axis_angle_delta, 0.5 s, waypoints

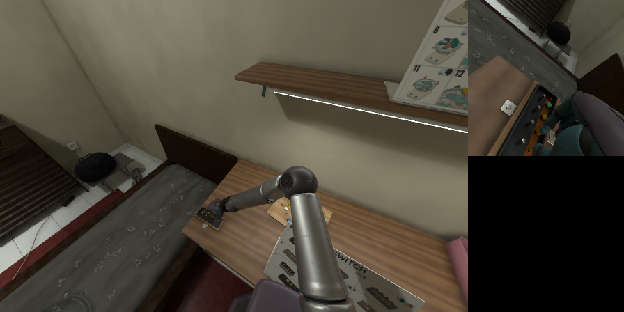R 307 505 44, 0 0 -100, -2 100 0, 6, tips 15 32 124, 15 62 126, 7 44 74, -10 40 66, -22 40 59. Base. Camera 13 200 895, 62 38 -69, 52 -85 0

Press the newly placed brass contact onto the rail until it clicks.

position: 0.0 0.2 -1.8; rotation: 0.99 0.03 0.14 0.3; gripper: 0.5; thumb: 0.0 0.0 0.0; index: 0.0 0.0 0.0; middle: 0.0 0.0 0.0; ring: 0.0 0.0 -0.1; little: 0.0 0.0 0.0
base: 0.0 0.0 0.0
